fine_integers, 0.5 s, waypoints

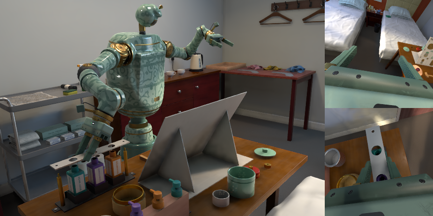R 371 -807 148, -15 -60 -78, -97 24 0, 39. L 458 349 430, 88 -26 -40, -28 -96 0, 110. Base. Camera 1044 -1397 534, -50 82 -27, 86 51 -4
37100,-80663,14751,15756,-20124,5468,3911,45780,34921,43004,24868,-3614,16206,11000,0,0,0

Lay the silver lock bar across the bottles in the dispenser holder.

37226,-80473,14427,15776,-20126,5450,3421,45701,34974,42966,24841,-3612,16241,11000,-35,-34,1
